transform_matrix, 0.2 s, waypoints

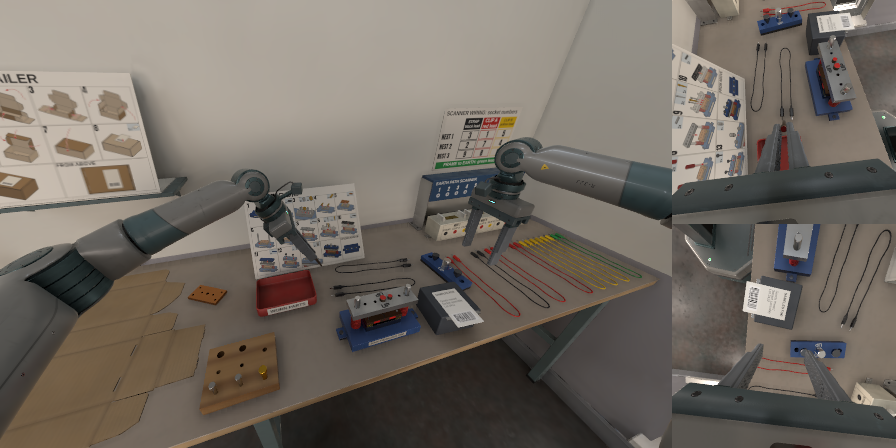R 534 -527 999, 0 1 -100, 100 5 0, 76. L 665 -75 971, 2 -49 -87, -100 -5 1, 11. Base. Camera 144 -24 1375, 84 -20 -50, -24 -97 0
right matrix: -0.052 0.999 0.000 0.534 0.999 0.052 0.005 -0.527 0.005 0.000 -1.000 0.999; gripper: 0.076
left matrix: 0.046 -0.999 0.020 0.665 -0.870 -0.050 -0.491 -0.075 0.492 0.006 -0.871 0.971; gripper: 0.011
base: 0.000 0.000 0.000

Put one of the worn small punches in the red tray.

right matrix: -0.052 0.999 -0.001 0.534 0.999 0.052 0.005 -0.527 0.005 -0.001 -1.000 0.999
left matrix: 0.048 -0.998 0.033 0.703 -0.794 -0.058 -0.605 -0.037 0.606 0.003 -0.796 0.931; gripper: 0.000
